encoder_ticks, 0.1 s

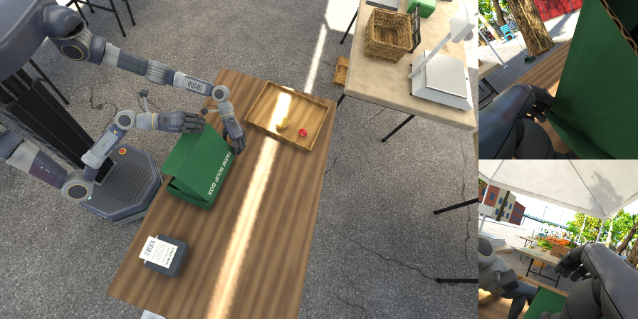R joints -5 44 -52 91 -20 -52 68, 576 153 243, 58 47 -66, 73 5 68, 60, tips 15 9 124, 21 84 126, 4 84 126, -12 85 122, -28 87 109. L joints 27 60 -43 38 81 -56 -42, 707 196 70, 8 -35 -93, -85 47 -25, 60, tips 15 -10 124, 21 -85 125, 4 -84 125, -12 -84 122, -27 -86 109. Torso joints 539. Base. Camera 873 -298 1015, -10 43 -90, 93 37 7
1995,2545,1456,3084,1821,1456,2824,60,15,9,124,21,84,126,4,84,126,-12,85,122,-28,87,109,2353,2730,1560,2486,2964,1407,1575,60,15,-10,124,21,-85,125,4,-84,125,-12,-84,122,-27,-86,109,539,0,0,2048

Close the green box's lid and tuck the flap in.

1994,2543,1456,3084,1819,1458,2825,64,15,6,125,21,86,126,4,85,126,-12,87,122,-28,88,109,2353,2730,1560,2485,2965,1406,1574,59,15,-10,124,21,-82,125,4,-84,125,-12,-84,122,-28,-85,109,539,0,0,2048
